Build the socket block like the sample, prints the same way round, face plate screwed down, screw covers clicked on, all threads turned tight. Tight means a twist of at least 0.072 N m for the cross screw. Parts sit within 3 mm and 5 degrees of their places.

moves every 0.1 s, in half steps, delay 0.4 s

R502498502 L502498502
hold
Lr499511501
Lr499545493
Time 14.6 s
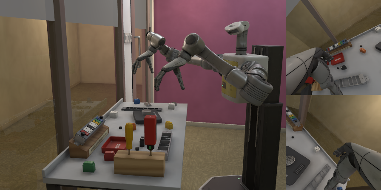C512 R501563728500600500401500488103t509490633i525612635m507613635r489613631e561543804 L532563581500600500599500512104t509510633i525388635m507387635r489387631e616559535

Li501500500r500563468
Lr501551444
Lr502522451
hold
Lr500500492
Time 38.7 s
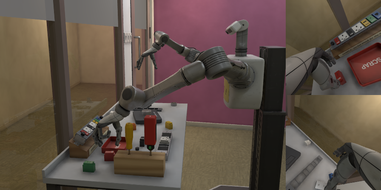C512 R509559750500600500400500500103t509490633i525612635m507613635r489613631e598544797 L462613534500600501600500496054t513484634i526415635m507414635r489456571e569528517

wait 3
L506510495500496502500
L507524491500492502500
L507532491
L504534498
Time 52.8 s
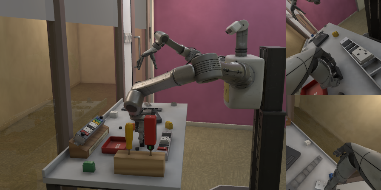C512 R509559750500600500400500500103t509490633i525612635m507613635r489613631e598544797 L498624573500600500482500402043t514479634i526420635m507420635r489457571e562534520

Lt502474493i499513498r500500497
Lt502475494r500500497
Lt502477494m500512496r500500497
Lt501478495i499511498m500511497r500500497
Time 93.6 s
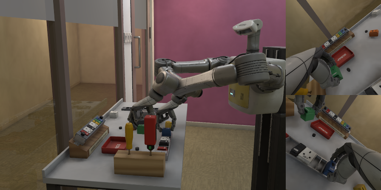C512 R528618591507600499402507520040t514522634i526578635m507579635r489547560e531550672 L498600549500600501597500477040t514478634i526422635m507422635r488453560e593531490

R502502504501500508500t500518496 Lt497483496m500508498
R504504502501500508500t500518496 Lt497484497
R504506502501500508500t500519496m500493498 Lt497484497
R504508502501500508500t500519496 Lt497483497
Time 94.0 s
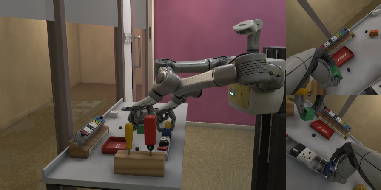C512 R528618591508600499402507520040t514522634i526578635m507578635r489547560e531550672 L498600549500600501597500477040t514478634i526422636m507422636r488453560e593531490

R504510500501500506500t500519496 Lt497483496
R504512500t500519496 Lt497483496i499507499
R502512502t500519496 Lt497483496
R502508502t500519496 Lt497483497
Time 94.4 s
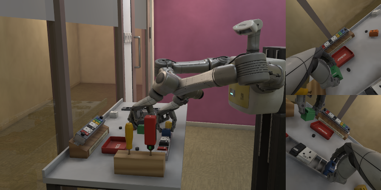C512 R528619590502600500402502520040t514522634i526578635m507578635r489547560e531551671 L498600549500600501597500477040t514478634i526422635m507422636r488453560e593531490

R502506502t500519496 Lt497484497
Rt500519496 Lt497484497
Rt500519496 Lt497484497
Rt500519496 Lt497484497
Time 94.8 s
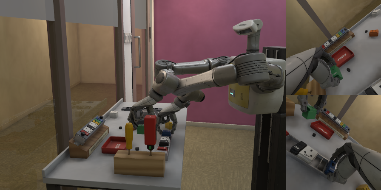C512 R528622590500600500402500520040t514522634i526578635m507578635r489547560e531553669 L498600549500600501597500477040t514478634i526422635m507422636r488453560e593531490

Rt500519496 Lt497484497
Rt500518496 Lt497484497m500507498
Rt500508498i499496499m500496499 Lt497485497
Rt500499500i500501500m500499500 Lt497485497
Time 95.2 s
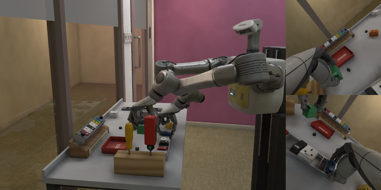C512 R528622590500600500402500520040t514522634i526578635m507579635r489547560e531553669 L498600549500600501597500477040t514478634i526422635m507422636r488453560e593531490

Rm500501500 Lt497485497
Lt497485497
Rt500499500i500501500m500501500 Lt497485497
Ri500502500m500502500 Lt497485497
Rt499495500i500506500m500506500r500499501 Lt497485497m499507498
Rr500498505 Lt497485497
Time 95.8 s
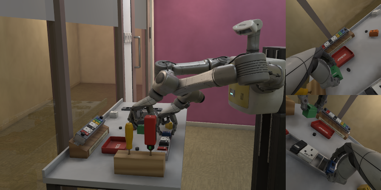C512 R528622590500600500402500520044t514520634i526580635m508580636r489547560e531553669 L498600549500600501597500477040t514478634i526422635m508422636r488453560e593531490

Rt500497500m499503500r500499506 Lt497485497
Rr500499506 Lt497485497
Rr500499505 Lt497484497
Rr500499504 Lt497484497
Ri499500500r500499503 Lt497484497
Lt497485497
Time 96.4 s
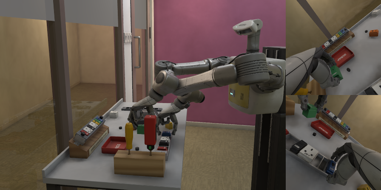C512 R528622590500600500402500520054t513516634i526585635m507586636r489545565e531553669 L498600549500600501597500477040t514478634i526422635m507422636r488453560e593531490

Lt497485497
Lt496485497
R500482504 Lt496485497
R500458504e498470504 Lt496484497
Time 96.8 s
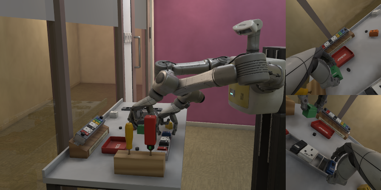C512 R528622590500600500402500520054t513516634i525586635m507586636r489543571e531553669 L498600549500600501597500477040t514478634i526422635m507422636r488453560e593531490

R492444517500494500500 Lt496484497
R478442537500484500500 Lt496485497
R460454558500474500500 Lt496485497
R446468578500468500500 Lt496485497
R439486589500464500500e508484634 Lt496485497
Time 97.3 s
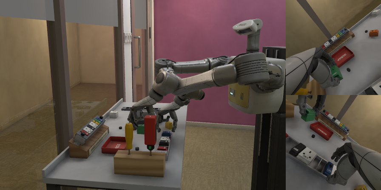C512 R528617591500600500402500519054t513516634i525586635m507586636r489543571e531551670 L498600549500600501597500477040t514478634i526422635m507422636r488453560e593531490

R435496591500462500500e518486633 Lt496485497
R435500591500460500500 L514498515t496485497
R437502591498462500500 L532502535500498500500t496485497
R437502591498462500500 L550504559500496500500t496485497
